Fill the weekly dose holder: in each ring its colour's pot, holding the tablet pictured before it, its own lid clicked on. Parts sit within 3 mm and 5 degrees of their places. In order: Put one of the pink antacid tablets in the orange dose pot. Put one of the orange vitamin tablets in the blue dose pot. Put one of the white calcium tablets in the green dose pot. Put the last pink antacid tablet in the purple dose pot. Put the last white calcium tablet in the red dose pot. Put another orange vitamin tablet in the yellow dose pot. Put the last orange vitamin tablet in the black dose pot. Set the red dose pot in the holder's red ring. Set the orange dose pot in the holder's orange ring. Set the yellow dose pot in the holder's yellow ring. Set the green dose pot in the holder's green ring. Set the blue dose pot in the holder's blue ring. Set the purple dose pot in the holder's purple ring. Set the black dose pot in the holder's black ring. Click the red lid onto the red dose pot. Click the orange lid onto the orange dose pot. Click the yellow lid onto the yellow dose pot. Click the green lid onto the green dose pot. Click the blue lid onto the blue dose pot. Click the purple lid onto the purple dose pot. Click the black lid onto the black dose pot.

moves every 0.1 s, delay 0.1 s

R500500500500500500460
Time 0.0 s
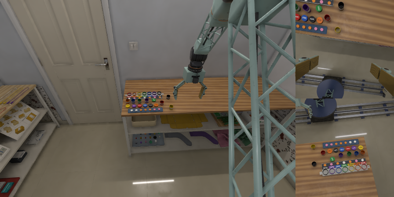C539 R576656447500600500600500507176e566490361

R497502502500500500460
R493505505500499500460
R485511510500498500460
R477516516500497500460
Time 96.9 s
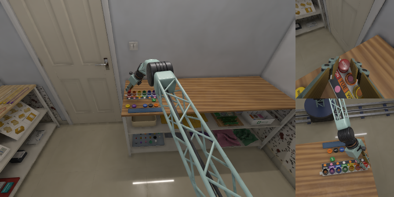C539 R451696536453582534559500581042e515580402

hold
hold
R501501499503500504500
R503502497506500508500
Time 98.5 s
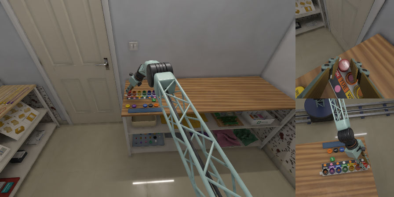C539 R451700536455582534559499581042e515583402

R499515500
R500508500
R500508499
R500504499
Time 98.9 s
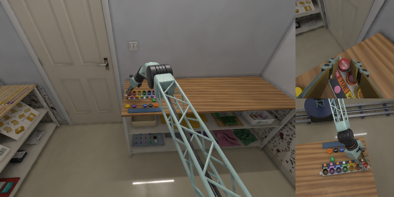C539 R451702536454582535559499581042e515584402

R500499499
R500495499
R500492500
hold
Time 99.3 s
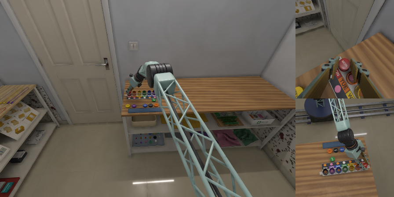C539 R451700536454582534559500581042e515582402

R500498500
hold
hold
R500497501
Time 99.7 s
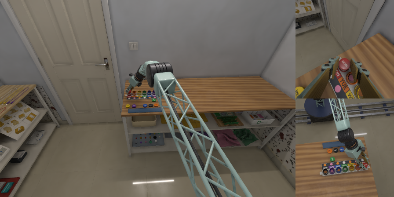C539 R451699536454582534559500581042e515582402

R500495501
R500495500
hold
hold
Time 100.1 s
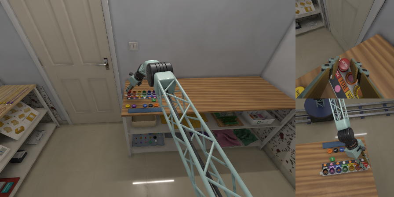C539 R451698536454582534559500581042e515581402

R500502499503500505500
R502502498506500509500
R504503497507500510500
R503503498504499507500
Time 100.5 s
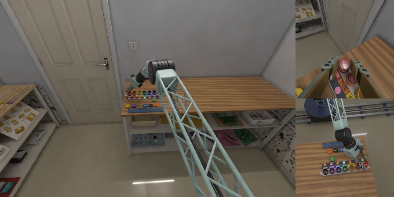C539 R452699535447575540560500580042e518576402

R501505499
R500504500499500500500
R499501501499500498500
R498501502497500495500
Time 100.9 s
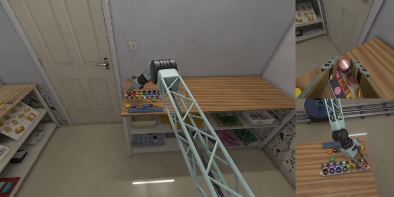C539 R452700535445573540559501581042e520577402

R497502502495500492500
R497502501495500492500
R498503500496501494500
R500504500
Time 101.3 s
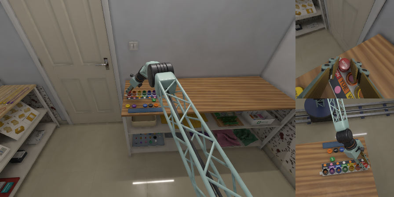C539 R451701535453582534559501581042e515584402

R500504501
R500502500500500500500
hold
hold
